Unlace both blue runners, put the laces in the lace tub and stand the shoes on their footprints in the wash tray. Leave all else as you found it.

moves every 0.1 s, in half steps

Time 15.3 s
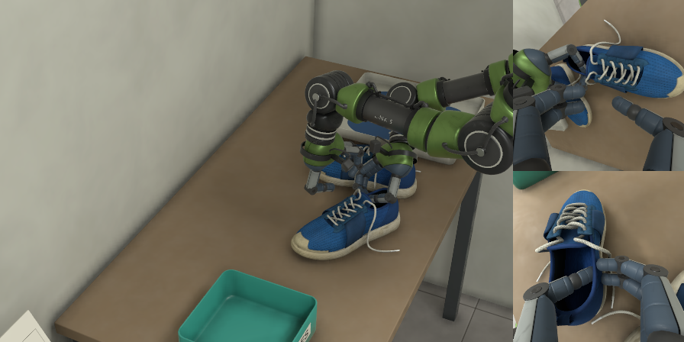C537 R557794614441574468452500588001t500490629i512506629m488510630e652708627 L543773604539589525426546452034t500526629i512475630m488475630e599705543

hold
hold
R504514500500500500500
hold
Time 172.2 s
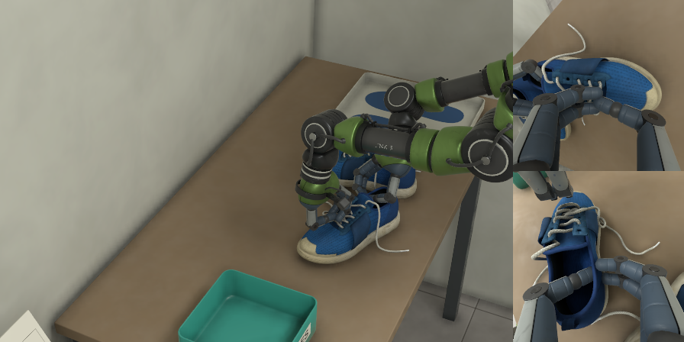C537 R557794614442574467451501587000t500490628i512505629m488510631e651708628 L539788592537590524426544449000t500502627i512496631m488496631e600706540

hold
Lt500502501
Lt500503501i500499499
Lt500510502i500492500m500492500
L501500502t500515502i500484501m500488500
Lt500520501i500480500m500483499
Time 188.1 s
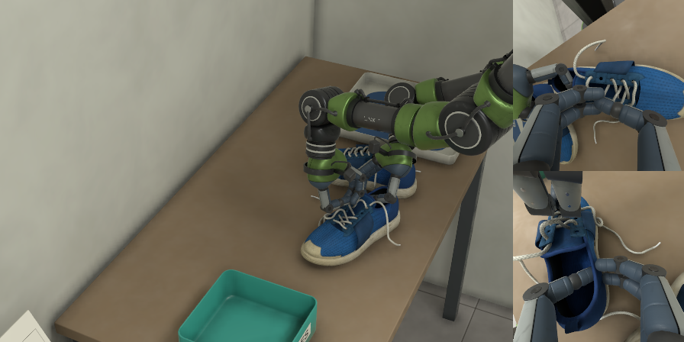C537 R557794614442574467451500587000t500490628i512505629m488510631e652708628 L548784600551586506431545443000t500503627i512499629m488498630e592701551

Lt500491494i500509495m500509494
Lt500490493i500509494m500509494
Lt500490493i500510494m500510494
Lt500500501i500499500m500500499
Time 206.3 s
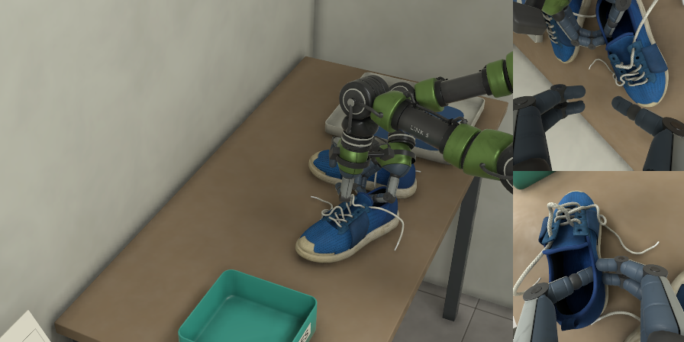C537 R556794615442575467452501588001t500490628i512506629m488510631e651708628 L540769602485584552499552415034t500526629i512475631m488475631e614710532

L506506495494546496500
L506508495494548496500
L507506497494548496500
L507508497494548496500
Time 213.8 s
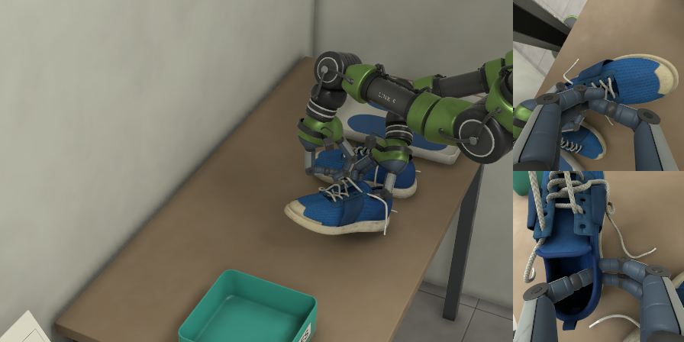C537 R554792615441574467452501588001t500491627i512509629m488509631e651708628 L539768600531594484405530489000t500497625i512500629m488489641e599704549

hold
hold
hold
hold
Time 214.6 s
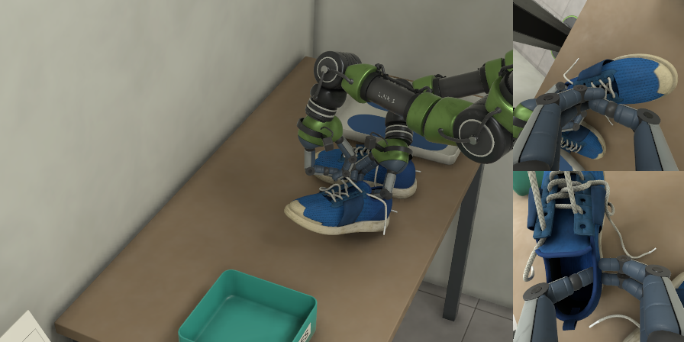C537 R554792615441574467452501588001t500491627i512509629m488509631e651708628 L539768600531594484405529489000t500497625i512500629m488489641e599704549

Lt500492494i500511494m500523479
L485476500t500504499i500499498m500512484
L487478501t500518503i500486501m500494490
L492478501t500528504i500480501m500487491
L497468503m500488491
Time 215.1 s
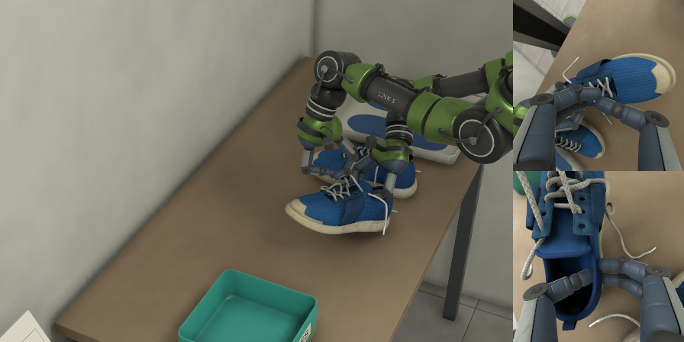C537 R555792615441574467452501588001t500491627i512509630m488509630e651708628 L539768600530594484405529489010t500510627i512491629m488475641e599704549

L501454506504496500500t500516502i500484501m500495489
L501450506507490497500i500491501m500502487
L499456507509482496500m500508485
L500474504514470492500m500511484
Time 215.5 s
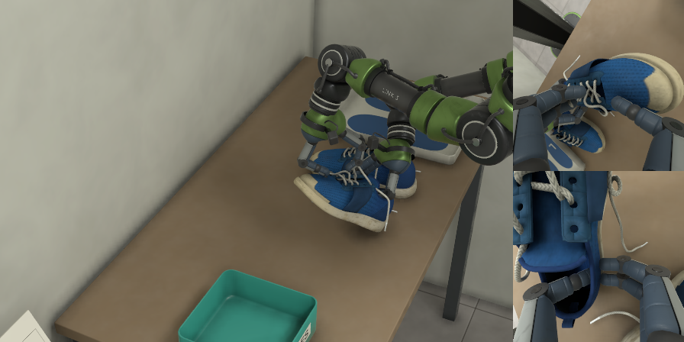C537 R556792615442574466451501587000t500491627i512509630m488508629e651708628 L540765600530594486405528486038t500525629i512476630m488464637e600705548

L501488502516462491500m500513484
L504498498519456489500t500502501m500513485
L505504498521452488500
L508510499521450488500t500503502m500512488
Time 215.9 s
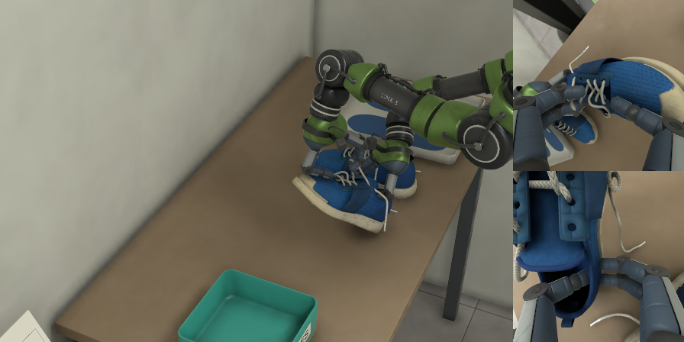C537 R555792615442574467452502588000t500491627i512508630m488508629e651708628 L542766601534594499411532468034t500524628i512475631m488470631e600705546

L508516499521450488500t500504502m500511489
L510520498519450489500m500510490
L512522497519452489500t500504502m500508492
L510516498514464492500m500507495
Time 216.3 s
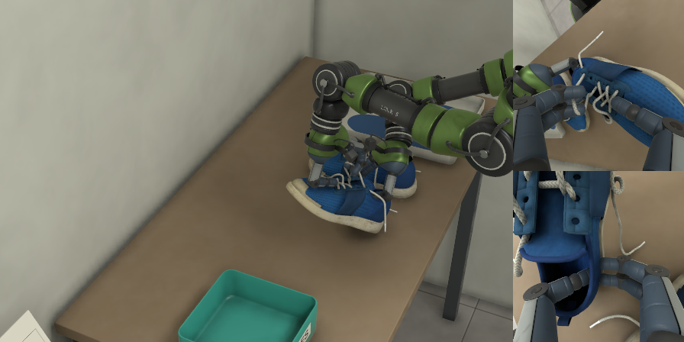C537 R555793614442574467452501588000t500491627i512509631m488508629e650708628 L544769601536592518423540449031t500525629i512475631m488477625e602706542

L507510497m500505497
Lt500504502m500503499
L504504500t500504503m500502501
Lm500501502
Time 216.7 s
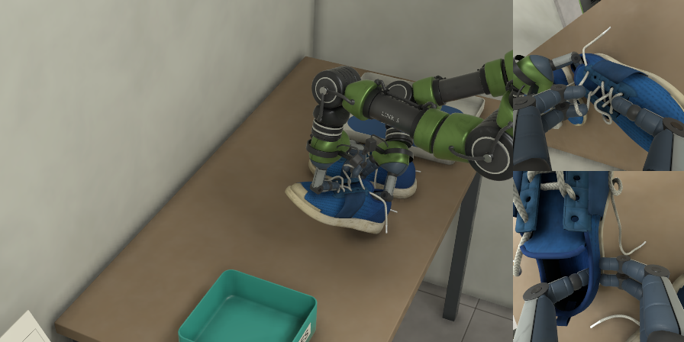C537 R555793614442574467452501588000t500491627i512508631m488508628e651708628 L544770601535590524429543444031t500525629i512475631m488480625e602707541

Lt500505503m500500502
Lm500499502
Lm500498502
L506506499t500508502i500496500m500493503
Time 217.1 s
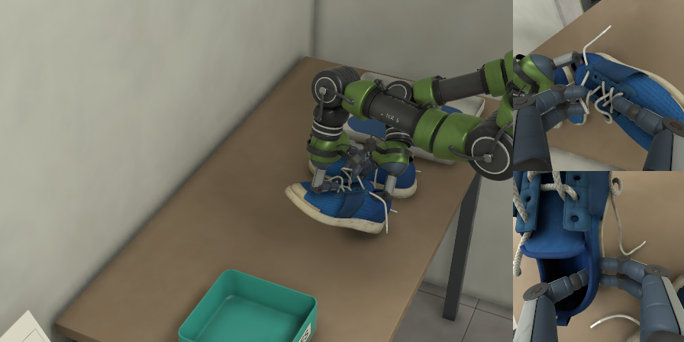C537 R555793614442575467452501588000t500491628i512508631m488508628e651708628 L544770601536590524429543444032t500526630i512475631m488479628e602707541

L505510496t500519508i500488507m500484509
L504516494t500520508
L502516490t500520508
L500516489t500513504
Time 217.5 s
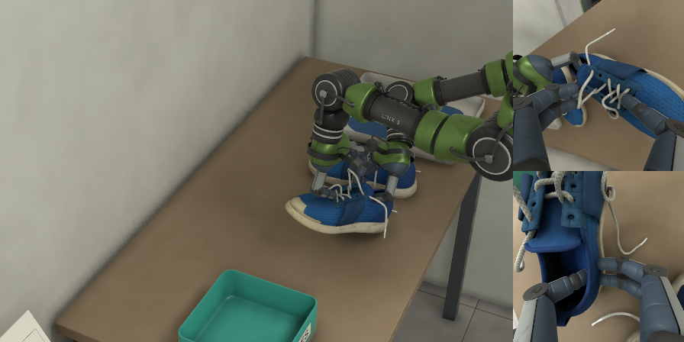C537 R556794614443575467452502588000t500490628i512507631m488508628e651708628 L544771600536590524429543444061t500542637i512465637m488464637e602707541

L500516489
L498516490t500504501i500499500
Lt500501500
L500506496t500499499
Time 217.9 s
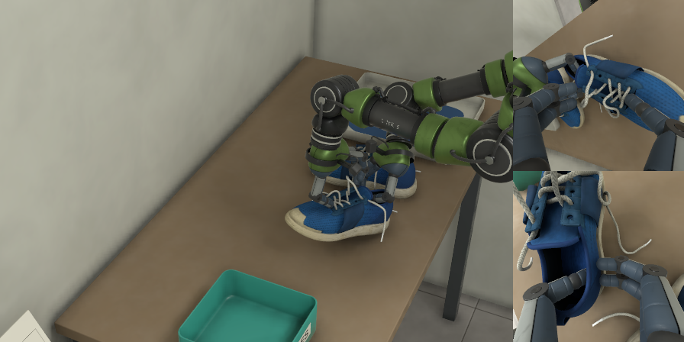C537 R556794614443575467453502588000t500490629i512506630m488508628e651708628 L544773598536590524429544444066t500546639i512463638m488463637e603707540

Lt500498499
Lt500498498
Lt500497498
L503500501t500497498
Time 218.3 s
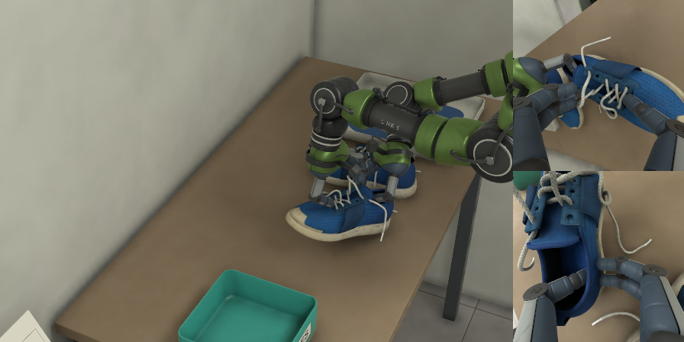C537 R556794614443575467452502588000t500490629i512506630m488507628e651708628 L544774598536590524429543444062t500542637i512463637m488463637e603707540

Lt500497499
Lt500497499
Lt500497500
hold
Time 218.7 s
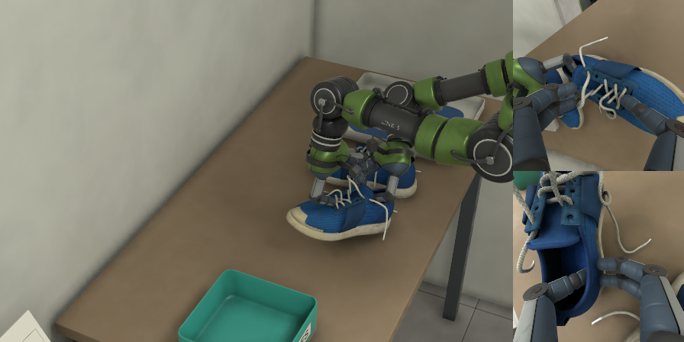C537 R556794614443575467452502588000t500490629i512506630m488507628e651708628 L544774598536590524429544444058t500538636i512463637m488463637e603707540

hold
hold
L502492505t500496496i500503496m500503496
L505486511t500495493i500505493m500505493
L505480515t500495494m500505494
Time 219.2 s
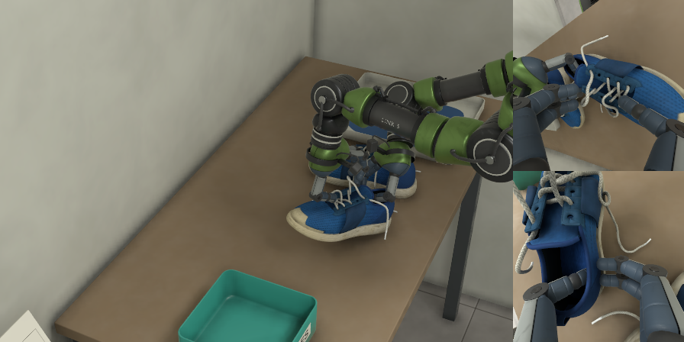C537 R556794614443575467452502588000t500490629i512506630m488508628e651708628 L544773599536590524429544444052t500535633i512466634m488466634e603707540

L505480515t500498498i500501499m500501499
Lt500495498i500503499m500503499
L502492505t500498499i500502499m500502499
Lt500495498i500504498m500504498
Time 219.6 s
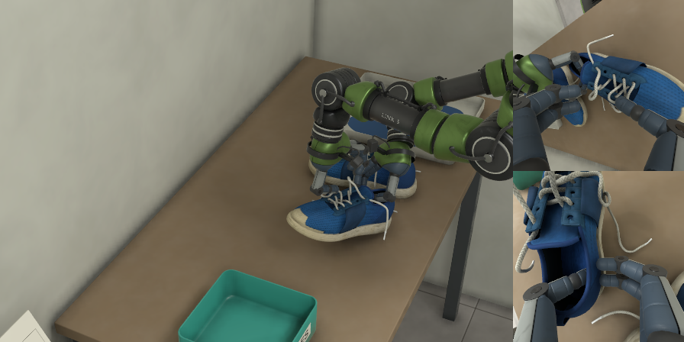C537 R556794615443575467452502588000t500490629i512506630m488507628e651708628 L545771601536590524429543444043t500530629i512470631m488470631e602707541

Lt500501500i500501499m500501499
hold
Lm500499501
hold
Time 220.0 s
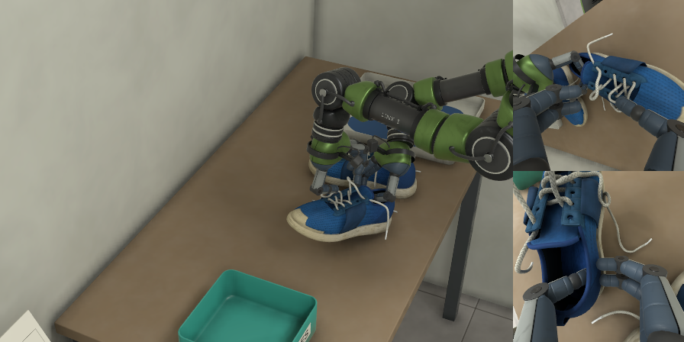C537 R556794615443575467452502588000t500490629i512506630m488507628e651708628 L545771601536590524429544444044t500531629i512471630m488470630e602707541

hold
hold
hold
hold
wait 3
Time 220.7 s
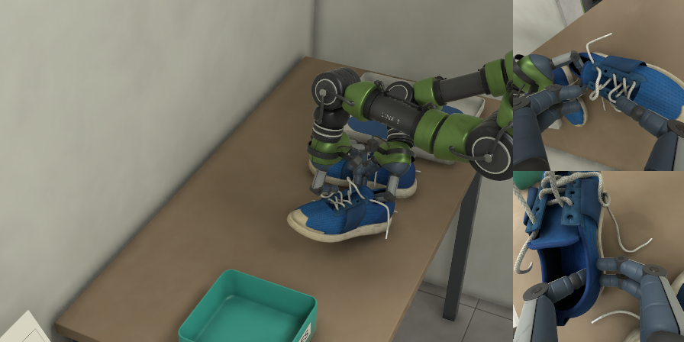C537 R557794615443575467452503588000t500490629i512506630m488507628e651708628 L545771601536590524429544444044t500531629i512470630m488470631e602707541

hold
L478502490502506499500t500495500i500504500m500505499
L456504480504512498500
R503510497506500499500 L435506472505516498500t500499500i500500501m500501500
R498506495507500492500 L428508471506518499500t500496498i500504499m500504499
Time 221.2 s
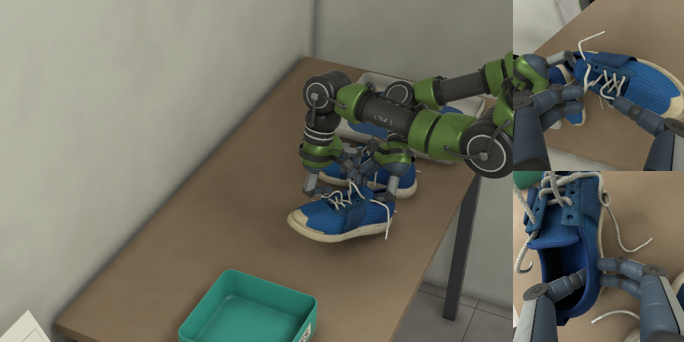C537 R557794615443575467452503588000t500490629i512506630m488508628e651708628 L541771599538589524428545447037t500527629i512473630m488473630e599706542

R492504493509500487500 L427508469506518499500t500499500i500501500m500500501
R490502493509500485500 L431508469504518500500t500494498i500504499m500504499
R490502493510500484500 L450504476t500491497i500506498m500506498
R490502493510500484500 Lt500501501i500500501m500501500
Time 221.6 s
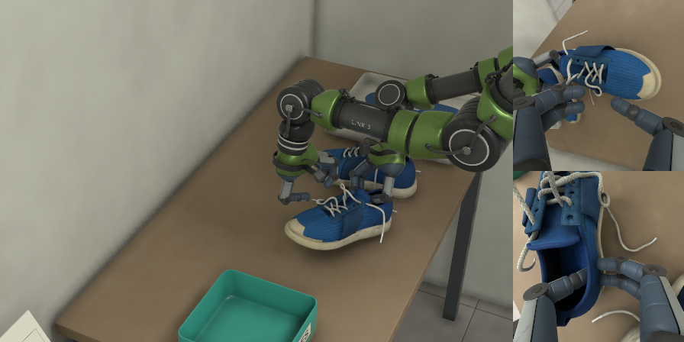C537 R555795614451582470452504588000t500490629i512506630m488508629e647707628 L528773594541588523423547457029t500523627i512476630m488476630e592703543

R490502493510500482500
R490504493510500482500
R490504493510500482500 Lm500498501
R491504495510500482500
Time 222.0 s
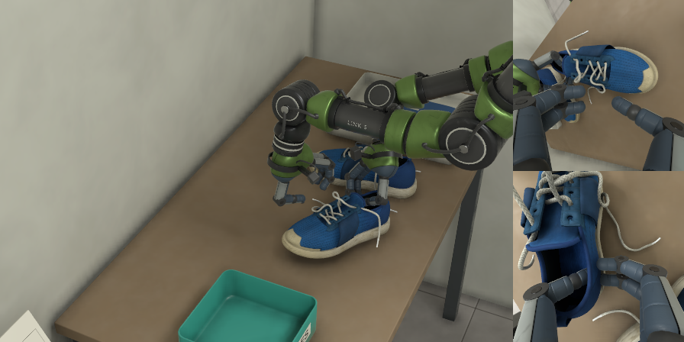C537 R554796613459588474452503588000t500490629i512506630m488508629e642705628 L527772593541588522423547457033t500526629i512475631m488476630e591703543

hold
R499502498503500492500
R502500499
hold
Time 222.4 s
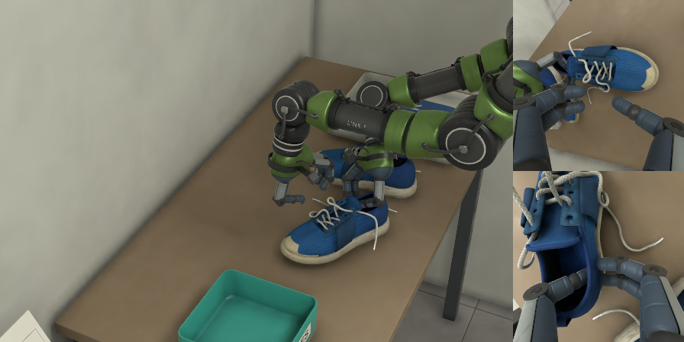C537 R553797613466591478452504588000t500490629i512506630m488508629e638704627 L527773593541588522423547457034t500526629i512475631m488475631e591703543

hold
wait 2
Rt500513491i500492494m500491495
Rt500504497i500497498m500497498
Rt500499500i500501500m500501500
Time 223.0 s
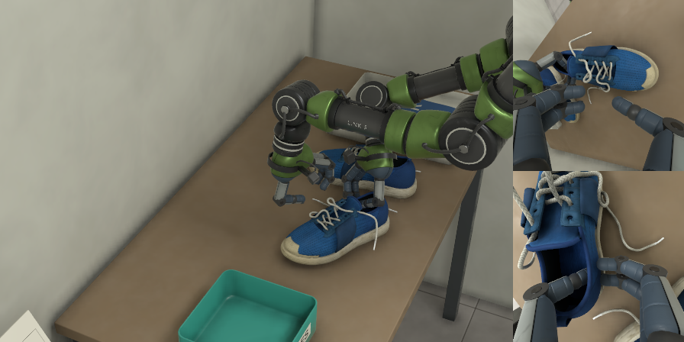C537 R553797613466591478452504588000t500490629i512506631m488508629e638704627 L527773593541588522423547457034t500526629i512475631m488475631e591703543

Rt500498500i500502500m500502500
Rt500497500i500504500m500503500
Rt500496500i500505500m500505500
Rt500492500i500510500m500507501
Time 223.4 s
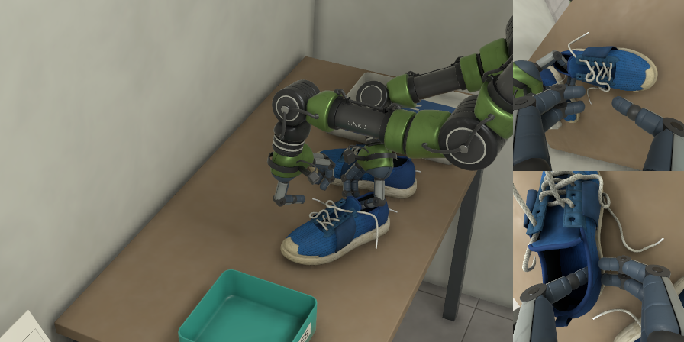C537 R553797613466591477452504588006t500486629i512509631m488511629e638704628 L527773593541588522423547457034t500526629i512475631m488475631e591703543

Rt500491500m500507501
Rt500492500m500505501
Rt500494500m500503501
hold
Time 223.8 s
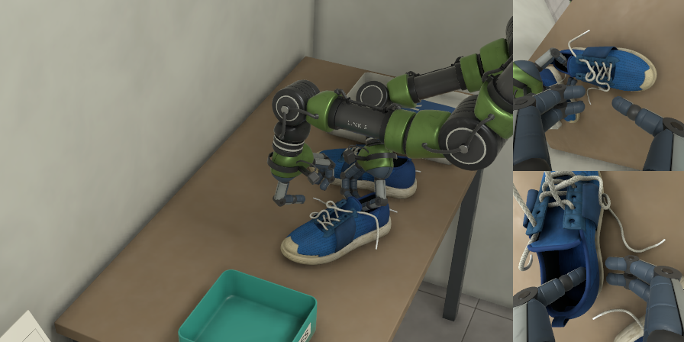C537 R553797613466591477452504588023t500477629i512517631m488517630e638704628 L527773593541588522423547457034t500526629i512475631m488475631e591703543

Rt500499500
hold
Rt500503500
hold
R499496498496500511500t500504500
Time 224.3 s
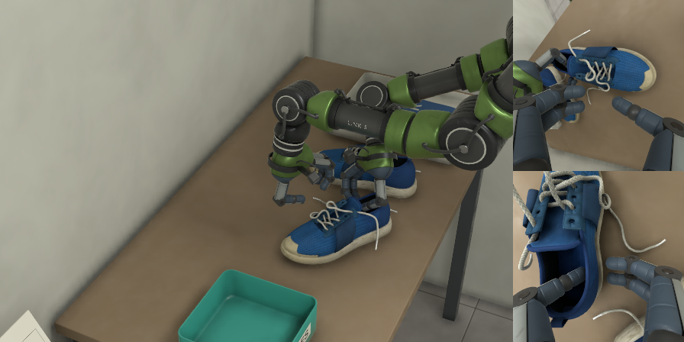C537 R553797613466591477452504588023t500478629i512518631m488518630e638704628 L527773593541588522423547457034t500526629i512475631m488475631e591703543

R498492496492500521500
R498490496487502530500
R498488496487502534500
R498488496486500537500
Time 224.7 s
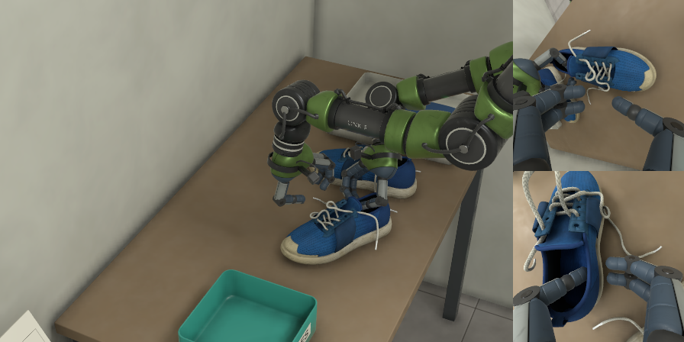C537 R552795612454585473452502588020t500480629i512518631m488518630e643706627 L527773593541588522423547457034t500526629i512475631m488475631e591703543

R498490496487500534500
R499492498491500524500
hold
R499496498499500507500
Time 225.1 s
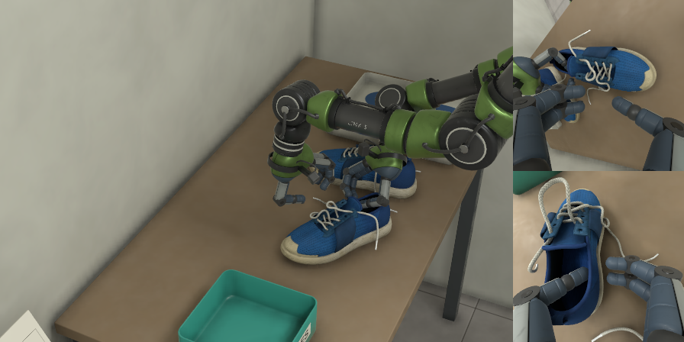C537 R551794612442575468452500588020t500480629i512518631m488518630e647707628 L527773593541588522423547457034t500526629i512475631m488475631e591703543

R501498497499500503500
hold
hold
R506498499t500505500i500495500m500495500
R508498499500502500500
